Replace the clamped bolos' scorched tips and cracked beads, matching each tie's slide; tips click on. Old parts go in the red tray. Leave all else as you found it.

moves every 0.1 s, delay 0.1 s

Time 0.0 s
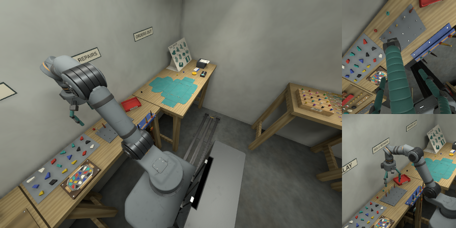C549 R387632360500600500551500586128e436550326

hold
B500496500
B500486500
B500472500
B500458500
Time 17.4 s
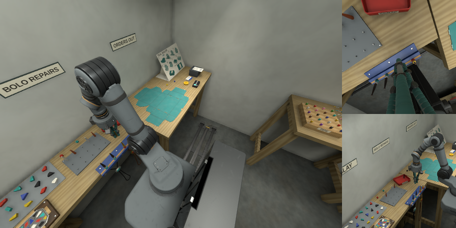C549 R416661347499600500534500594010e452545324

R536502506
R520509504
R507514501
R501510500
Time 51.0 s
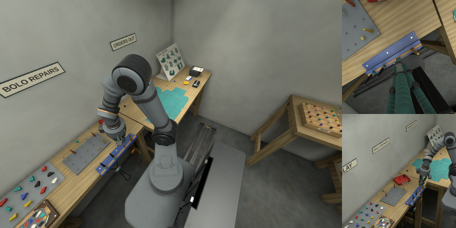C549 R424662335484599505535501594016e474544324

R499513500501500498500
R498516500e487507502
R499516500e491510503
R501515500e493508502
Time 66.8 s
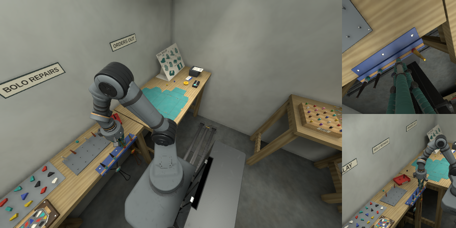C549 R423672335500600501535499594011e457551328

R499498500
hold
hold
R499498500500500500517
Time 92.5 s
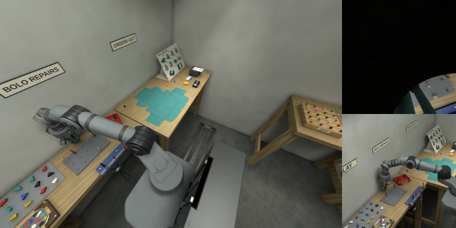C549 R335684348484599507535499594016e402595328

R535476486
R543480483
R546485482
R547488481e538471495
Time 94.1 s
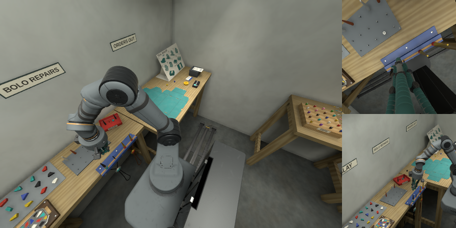C549 R408658318483598507535499594016e466549318

R506513498
R501510500500500499500
hold
hold
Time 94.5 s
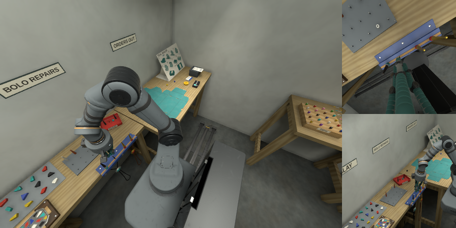C549 R413662316485599506535499594016e467549317

hold
R499500500
hold
hold
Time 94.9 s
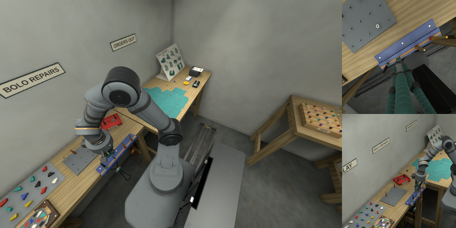C549 R413662316485599506535499594016e467549317

hold
R500507500499500499500
R499513499498500498500
R499516499
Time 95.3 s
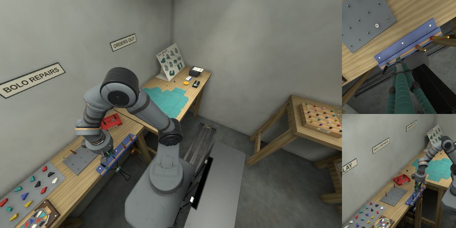C549 R413664316486599505535500594016e466549317

R499516500
R501516500
R501515500e495508499
R499515500e495509499
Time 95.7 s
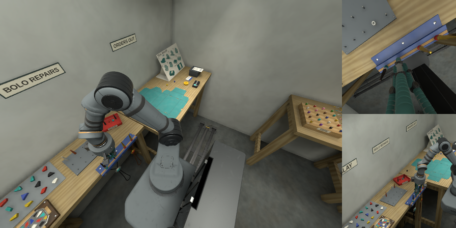C549 R412671316487599505535500594016e461552317

R499515499
R500516499
R500513499
R500507499
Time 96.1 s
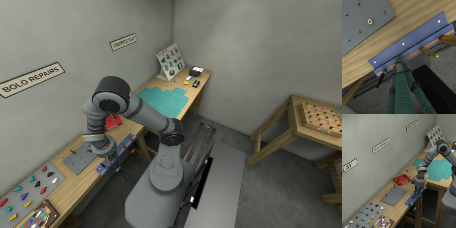C549 R413677316486599505535500594016e458556316

hold
hold
R500501498500500500512
hold
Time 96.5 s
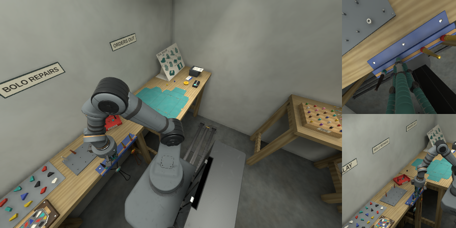C549 R412678316487599505535500594016e457557316

R500501499
hold
R500498501
R500491500
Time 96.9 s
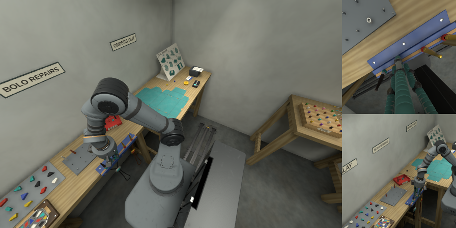C549 R413678316487599505535500594028e457557316

R500482500
R500475500
R497474501
R488482506499500498500
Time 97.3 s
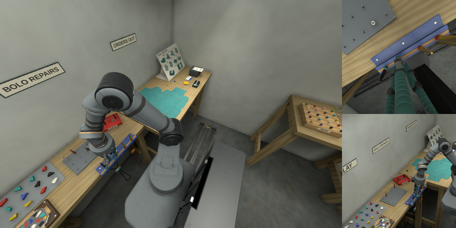C549 R412670316487599505535500594028e461553316

R478493512499500497500
R467503518499500496500
R460508521499500496500
R458510522499500496500
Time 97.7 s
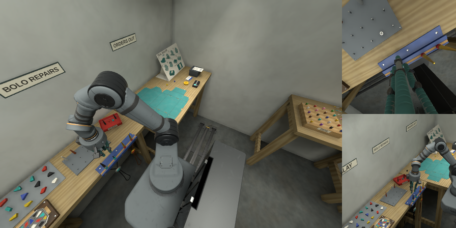C549 R401667322492600503535500594028e455554320

R459511522499500497500
R460512521499500497500
R463512520500500497500
R475513513500500498500
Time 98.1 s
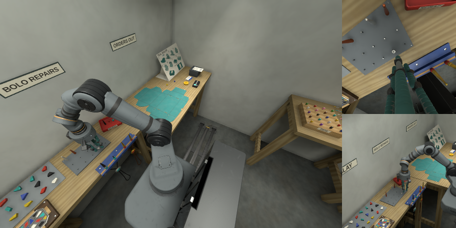C549 R384672331498600500535500594028e436563325

R487513507500500499500
R496508503
hold
hold
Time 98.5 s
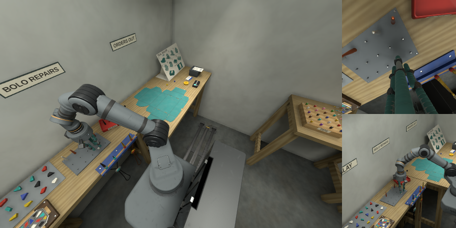C549 R378677334500600500535500594028e427570327

hold
hold
R500507500
R500515500
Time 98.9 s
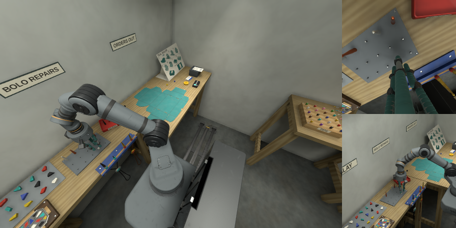C549 R378677334500600500535500594028e428570327

R500517500e496514502
R499515500e497511501
R500508500
hold
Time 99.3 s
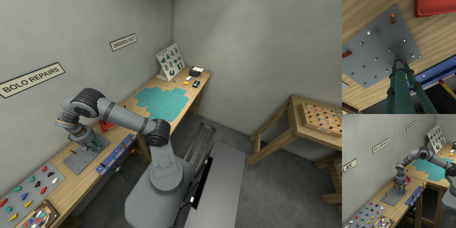C549 R378684334500600500535500594028e426574327

hold
R501500501500500500482
hold
R500501500
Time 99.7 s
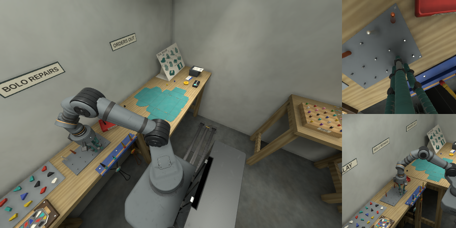C549 R378683334500600500535500594025e426574328

hold
hold
hold
hold
hold
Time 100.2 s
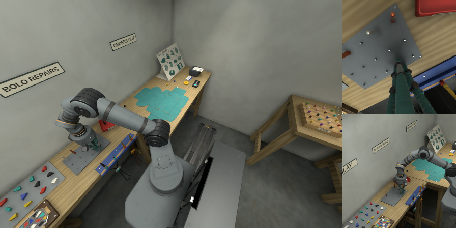C549 R379684334500600500535500594013e426574328

R500489500
R503478499
R514471492
R526469486
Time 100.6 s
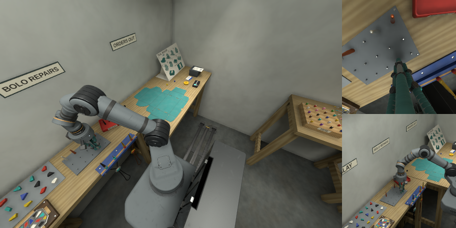C549 R380677334500600500534500594013e428571327

R537471481
R543476478
R545479476
R544481476
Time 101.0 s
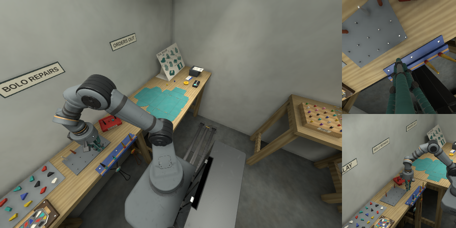C549 R396665325499600501534500594013e443558323

R539487479
R533494483
R519505490
R507513496
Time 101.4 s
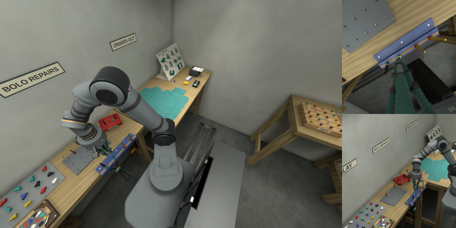C549 R411660317499600501534500594013e458550319

R501510499
hold
R500500499
hold
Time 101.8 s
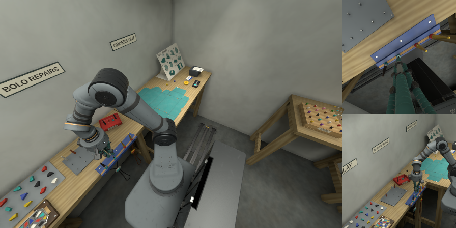C549 R412664316500600500535500594013e457551319

R500500500
hold
hold
R500508500
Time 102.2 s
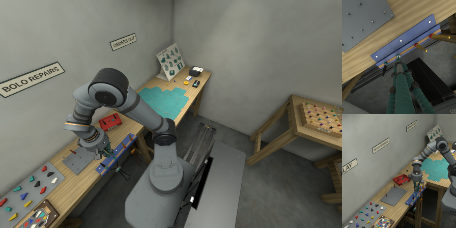C549 R412664316500600500535500594013e457551319

R500516500
R500519500
R500518500
R500516500e494510499
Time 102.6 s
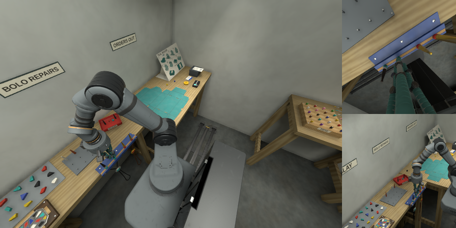C549 R412670316501600500535500594014e454553318

R499515500
R499508499
hold
R499500500
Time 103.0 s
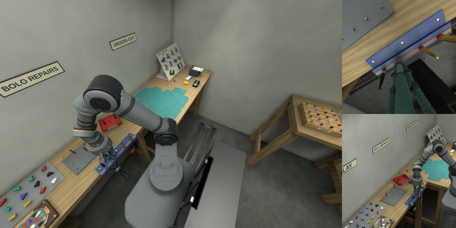C549 R412675316500600500535500594013e451556318

hold
R499500500500500500515
hold
hold
hold
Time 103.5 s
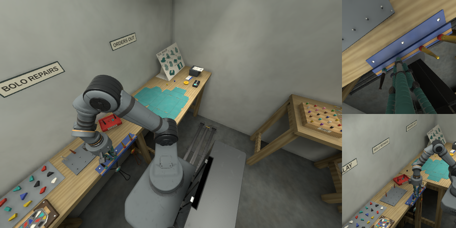C549 R412675316500600500535500594022e451556318

R501498500
R500489500
R499479500
R494474503
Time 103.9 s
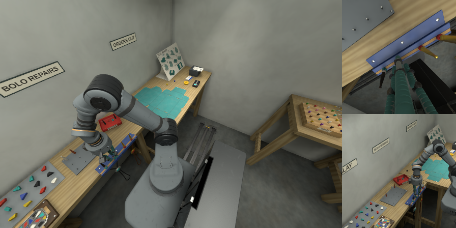C549 R412673316500600500535500594028e453555318

R486475508
R471483516
R458492523
R453499526
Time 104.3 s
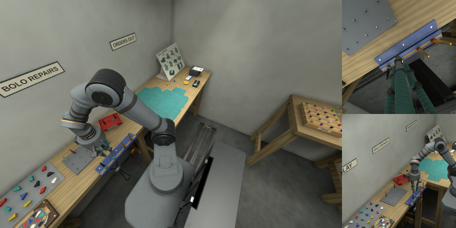C549 R405662320500600500535500594028e452553320

R452501527
R452501527
R452501527
R452502526
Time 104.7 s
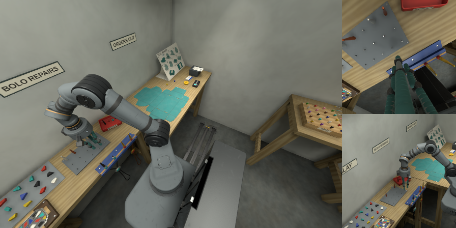C549 R385662332501600499535500594028e436560325

R452502526
R453503526
R456504524
R468509517
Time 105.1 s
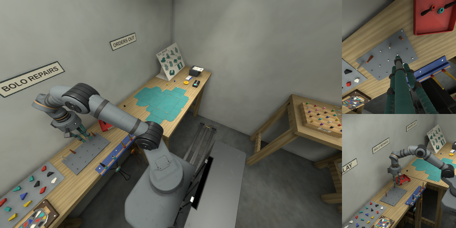C549 R364663343501600499534500594028e418572330

R482512510
R493507505
hold
hold
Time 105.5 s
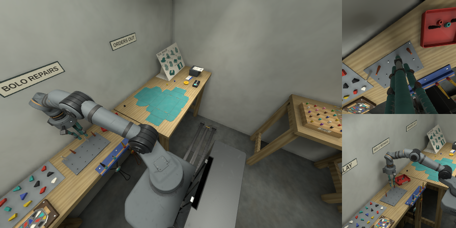C549 R355667348501600500534500594028e410580331

hold
hold
R499509500
R499518500
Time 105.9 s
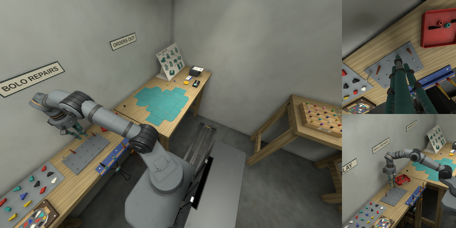C549 R355667348500600500534500594028e410580331

R500527500e498514504
R500531500e497518505
R500526500
R499518500
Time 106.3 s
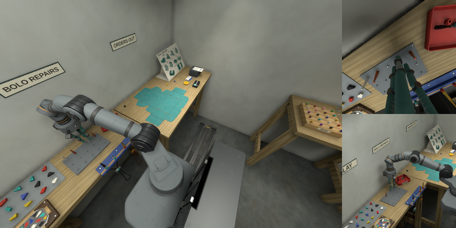C549 R355678348501600500534500594028e409587332

R499508499
R500502500
hold
R500500501500500500472
